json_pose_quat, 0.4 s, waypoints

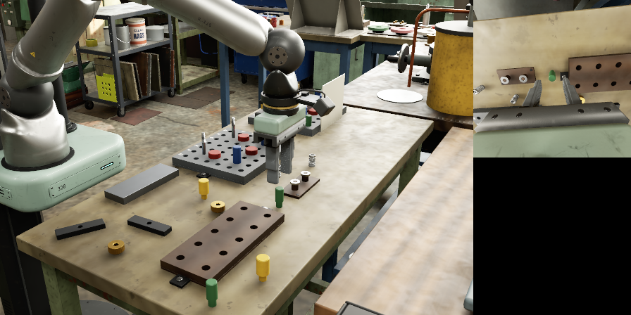R 643 90 75, 0 0 -100, 0 -100 0, 40. Base. Camera 1055 -666 483, -51 76 -40, 83 55 -2
{"arm": {"position": [0.643, 0.090, 0.075], "rotation": [0.001, -1.000, -0.002, 0.000], "gripper": 0.040}, "base": [0.000, 0.000, 0.000]}

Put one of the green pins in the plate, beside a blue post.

{"arm": {"position": [0.644, 0.090, 0.041], "rotation": [0.001, -1.000, 0.002, 0.000]}}
